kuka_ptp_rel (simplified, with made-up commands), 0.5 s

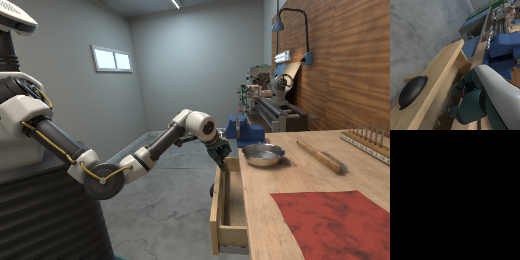R joints 31 30 91 42 -80 -51, 578 -392 868, 23 -27 -94, 69 72 -4, 9, tips 15 30 124, 15 64 125, 6 43 75, -10 40 66, -22 39 60. Torso joints 308. Camera 136 -892 1203, 53 80 -26, 81 -57 -10

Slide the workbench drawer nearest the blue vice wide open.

PTP_REL {A1 -0.85, A2 0.75, A3 -0.37, A4 1.38, A5 2.38, A6 1.11}
GRIP(9.4)
